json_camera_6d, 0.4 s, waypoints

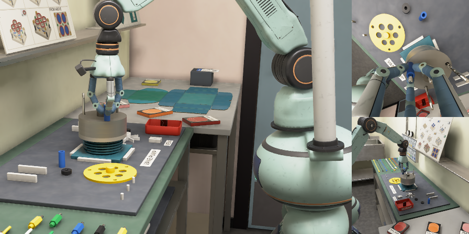R -186 -21 1330, -4 97 24, -33 -24 91, 12, tips 0 -13 146, 11 7 147, -13 8 146. Base. Camera 465, 3 -97 -24
{"arm": {"position": [-0.186, -0.021, 1.330], "rotation": [-0.943, 0.042, -0.331, -0.331, -0.241, 0.912], "gripper": 0.012, "thumb": [0.000, -0.013, 0.146], "index": [0.011, 0.007, 0.147], "middle": [-0.013, 0.008, 0.146]}, "base": [0.000, 0.000, 0.000]}

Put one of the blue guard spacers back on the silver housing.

{"arm": {"position": [-0.186, -0.021, 1.330], "rotation": [-0.943, 0.041, -0.331, -0.331, -0.241, 0.912], "gripper": 0.011, "thumb": [0.000, -0.014, 0.146], "index": [0.012, 0.008, 0.147], "middle": [-0.014, 0.009, 0.146]}, "base": [0.000, 0.000, 0.000]}
